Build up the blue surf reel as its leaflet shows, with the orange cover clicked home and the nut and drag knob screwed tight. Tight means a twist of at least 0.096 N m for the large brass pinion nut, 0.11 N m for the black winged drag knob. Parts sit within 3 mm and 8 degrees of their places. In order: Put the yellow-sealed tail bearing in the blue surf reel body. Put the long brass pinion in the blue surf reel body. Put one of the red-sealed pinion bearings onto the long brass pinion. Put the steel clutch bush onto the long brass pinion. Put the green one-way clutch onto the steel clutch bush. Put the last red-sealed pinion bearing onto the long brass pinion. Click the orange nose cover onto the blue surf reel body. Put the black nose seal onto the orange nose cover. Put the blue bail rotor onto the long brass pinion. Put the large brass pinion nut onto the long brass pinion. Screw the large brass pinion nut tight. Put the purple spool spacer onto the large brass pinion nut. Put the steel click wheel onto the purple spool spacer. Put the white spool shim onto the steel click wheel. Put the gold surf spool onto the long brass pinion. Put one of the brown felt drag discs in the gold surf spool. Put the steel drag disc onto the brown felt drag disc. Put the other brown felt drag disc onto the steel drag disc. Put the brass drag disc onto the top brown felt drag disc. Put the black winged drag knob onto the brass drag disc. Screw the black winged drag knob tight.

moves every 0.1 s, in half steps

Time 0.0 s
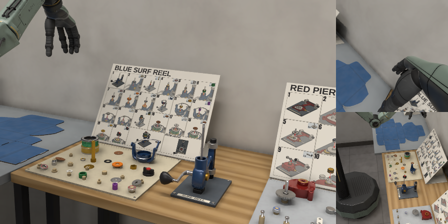C515 R404536582500600500521500598115t519487648i527625649m505626650r484626645e377530487

hold
B497500500
B489500500
B478500500
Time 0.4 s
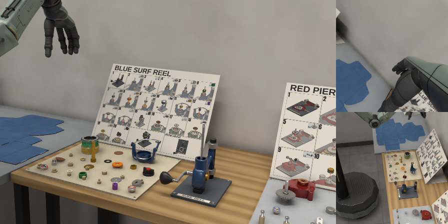C515 R404537580500600499520501598115t519487648i527625649m505626650r484626645e377530486

B468500500
B459500500
B452500500
B447500500
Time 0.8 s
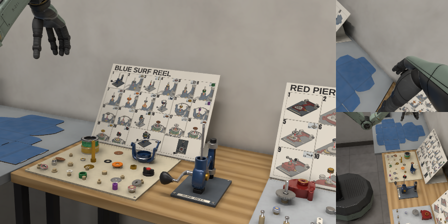C515 R400536563500600500521500598115t519487648i527625649m505626650r484626645e373530469

B444500500
B443500500
B444500500
B448500501
